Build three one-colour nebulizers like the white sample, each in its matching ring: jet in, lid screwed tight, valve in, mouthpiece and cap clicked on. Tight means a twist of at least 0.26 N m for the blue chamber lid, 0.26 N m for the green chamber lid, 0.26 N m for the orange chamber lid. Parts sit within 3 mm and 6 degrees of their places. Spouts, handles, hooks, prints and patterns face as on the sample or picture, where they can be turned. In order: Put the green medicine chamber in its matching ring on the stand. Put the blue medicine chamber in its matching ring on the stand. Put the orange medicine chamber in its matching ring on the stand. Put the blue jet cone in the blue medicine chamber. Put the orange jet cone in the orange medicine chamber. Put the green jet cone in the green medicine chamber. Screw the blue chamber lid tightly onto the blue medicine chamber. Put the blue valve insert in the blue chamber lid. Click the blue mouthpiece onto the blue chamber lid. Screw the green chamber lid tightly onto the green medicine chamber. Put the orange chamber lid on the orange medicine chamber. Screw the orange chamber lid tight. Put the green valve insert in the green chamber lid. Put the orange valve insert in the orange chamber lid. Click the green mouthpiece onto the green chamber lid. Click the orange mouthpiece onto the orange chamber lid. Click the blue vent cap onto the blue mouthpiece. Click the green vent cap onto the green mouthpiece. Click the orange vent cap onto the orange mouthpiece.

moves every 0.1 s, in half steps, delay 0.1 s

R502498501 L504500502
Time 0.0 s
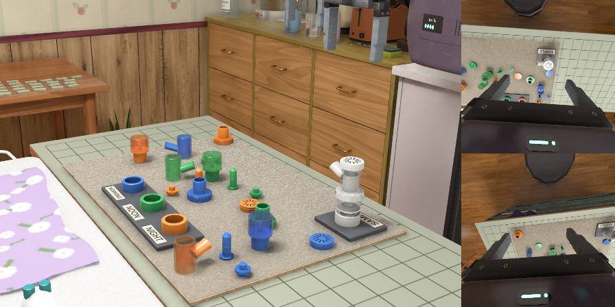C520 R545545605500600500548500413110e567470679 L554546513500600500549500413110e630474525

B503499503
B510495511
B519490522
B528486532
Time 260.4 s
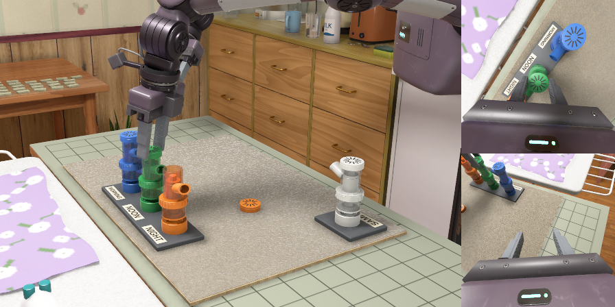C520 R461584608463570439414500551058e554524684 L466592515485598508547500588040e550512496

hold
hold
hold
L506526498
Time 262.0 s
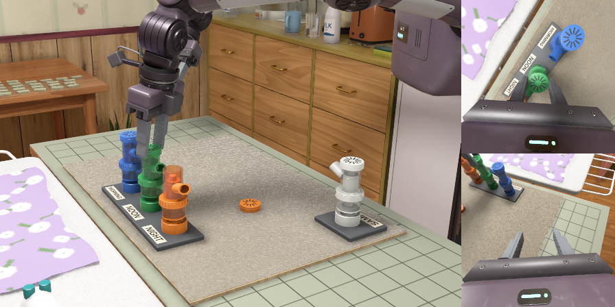C520 R460585608464571439414500551058e554524684 L465591515485599508548500588040e550511496

hold
hold
hold
hold
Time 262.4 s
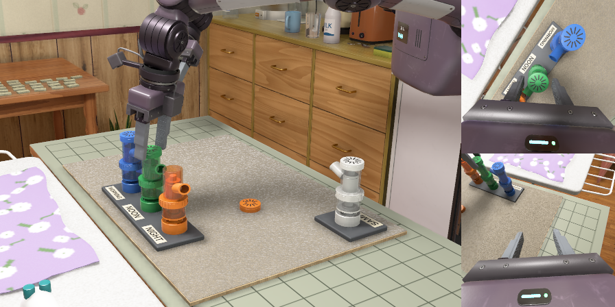C520 R460585608464571439414500551058e554524684 L465592515485599508547500588054e550511496

L504494498
L506486498
L514476499
L526474500500502500504
L548486501
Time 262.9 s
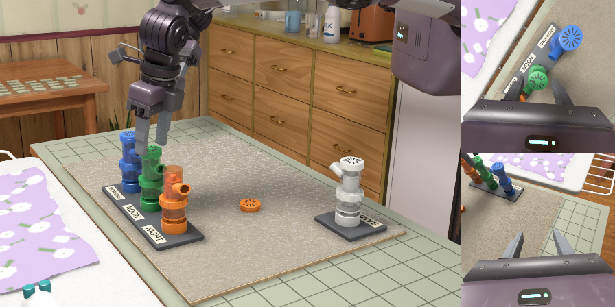C520 R460585608464571439414500551058e554524684 L466589515485599508547500588054e551510495

L570506503500502500500
L586528506
L596546509502502500500
L598558509502504500500
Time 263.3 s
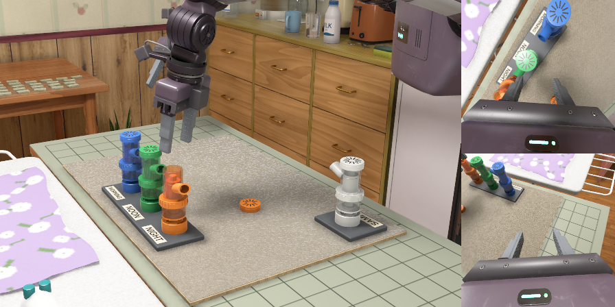C520 R460585608464570439414500551058e554524684 L479590516485598508548500588058e558508480

L593560511
L591562511500502498500
L587560510500502498500
L572552507500502500500
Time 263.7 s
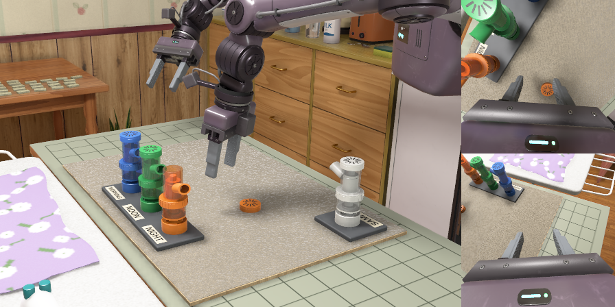C520 R460585608464571439414500551058e554524684 L500603518485598509550500587058e566513467

L554544504500502500500
L532530500
L512516501
L504506500
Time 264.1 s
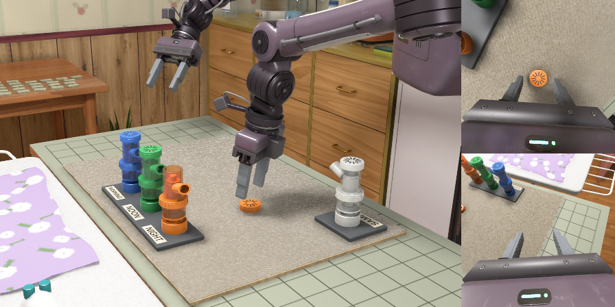C520 R460585608464571439414500551058e554524684 L512613520485598509551500586058e569518463

hold
hold
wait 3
L500498500
hold
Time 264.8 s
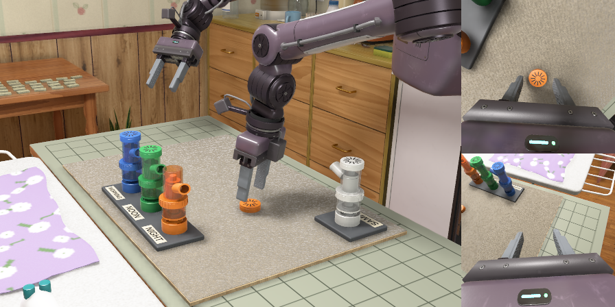C520 R460585608464571439414500551058e554524684 L512614520485599509551500586058e569518463

hold
hold
L502506498
L502516498
L504524500
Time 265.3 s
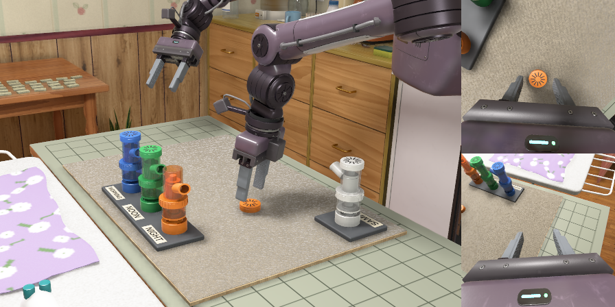C520 R460585608464571439414500551058e554524684 L512614520485599509551500586058e569519463

L502528500
L502524498
L504516498
hold
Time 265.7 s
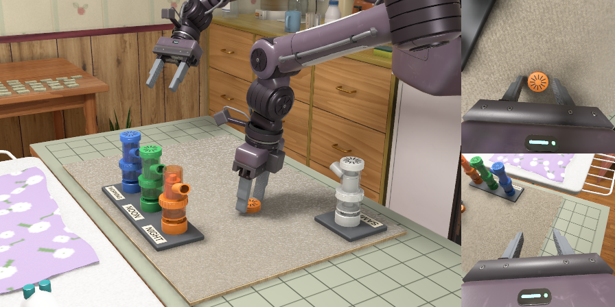C520 R460585608464571439414500551058e554524684 L512620520485599509551500586058e568521464

hold
L502498500500500500476
hold
hold
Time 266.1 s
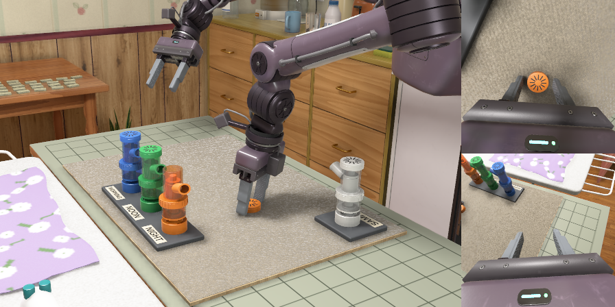C520 R460585608464571439414500551058e554524684 L512621520485599509551500586058e568522464

hold
hold
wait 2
L502500498500500502490
hold
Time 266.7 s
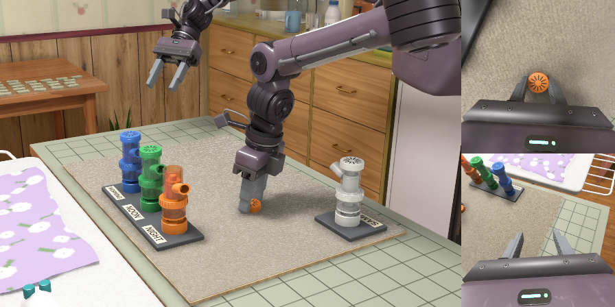C520 R460585608464571439414500551058e554524684 L512621520485599509551500586040e568522464

hold
hold
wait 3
L502492498e496490506
L502484498
